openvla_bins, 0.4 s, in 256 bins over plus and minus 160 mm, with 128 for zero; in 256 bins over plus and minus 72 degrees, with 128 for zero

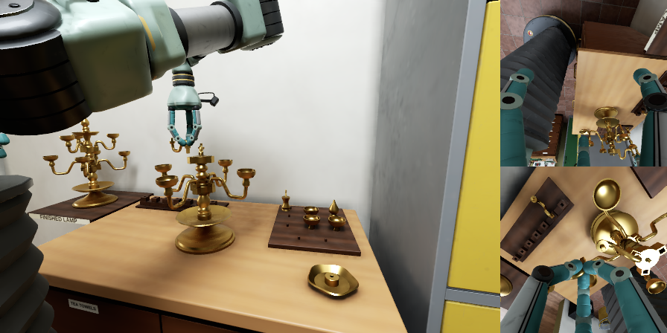R -179 -73 679, 3 99 15, 1 15 -99, 4, tips 0 -11 147, 6 4 146, -10 6 146. L -595 -33 514, 33 94 12, -33 -1 94, 142, tips 0 82 147, 71 -41 147, -71 -41 147. Base. Camera 1198, -2 -98 -18

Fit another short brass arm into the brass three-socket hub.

145 127 73 124 55 115 0 128 127 128 131 130 130 126 129 129 128 128 128 128 128 128 255 128 128 128 128 128 128 128 128 128 128 128 128
